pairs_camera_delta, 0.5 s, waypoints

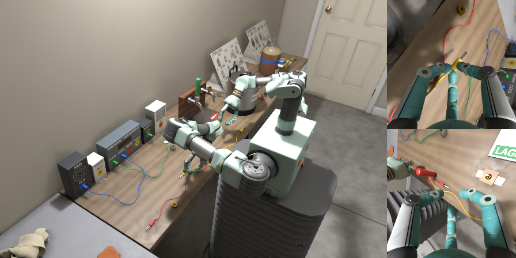R 164 -48 1696, -49 87 7, 50 22 84, 36, tips 0 -26 147, 23 13 147, -23 13 147. L -26 203 1482, -52 85 11, -55 -24 -80, 9, tips 0 20 146, 9 -2 144, -9 -3 144. Base. Camera 1105, 5 -80 -59

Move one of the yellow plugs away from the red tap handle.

R: position x=+0 y=+0 z=+0 grip=-1 thumb thumb_x=+0 thumb_y=+0 thumb_z=+0 index index_x=+0 index_y=+0 index_z=+1 middle middle_x=+0 middle_y=+0 middle_z=+1 | L: position x=-58 y=+22 z=+27 rotation rx=-0.5 ry=+5.0 rz=+4.1 grip=-9 thumb thumb_x=+0 thumb_y=+0 thumb_z=+0 index index_x=-11 index_y=+2 index_z=-6 middle middle_x=+12 middle_y=+1 middle_z=-6 | base forward=+0 left=+0 turn_left=+0.0
